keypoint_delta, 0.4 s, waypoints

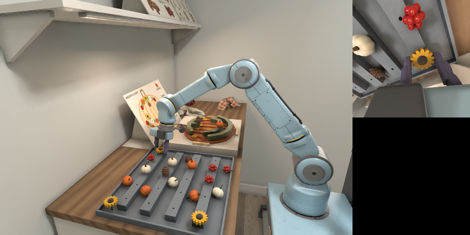R -67 453 850, -13 98 -16, -80 -1 60, 41. Base. Camera 1363, -1 34 94, 100 4 0

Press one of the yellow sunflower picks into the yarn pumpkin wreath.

R505470505492500505508500495 B500500500
